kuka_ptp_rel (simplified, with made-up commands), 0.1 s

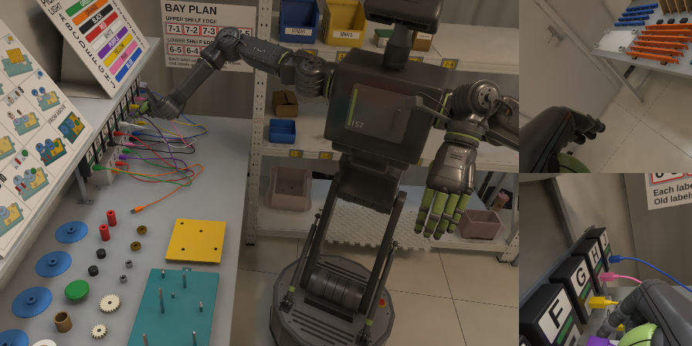R joints 73 106 -110 86 -148 76 5, 133 -833 132, 22 -75 -63, -94 -34 8, 2, tips 17 35 125, 16 59 126, 7 45 62, -10 43 56, -22 42 51. L joints 103 49 -70 115 76 -98 63, 460 177 372, 0 0 -100, -100 0 0, 96, tips 15 12 123, 21 -106 124, 4 -106 125, -13 -107 122, -28 -104 102. Torso joints 457. Base. Camera 1153 124 889, -73 -32 -60, -44 90 6

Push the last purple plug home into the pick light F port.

R: PTP_REL {A1 -0.10, A2 -0.34, A3 0.05, A4 -0.62, A5 0.07, A6 -0.25, A7 -0.41}
R: GRIP(0.0)
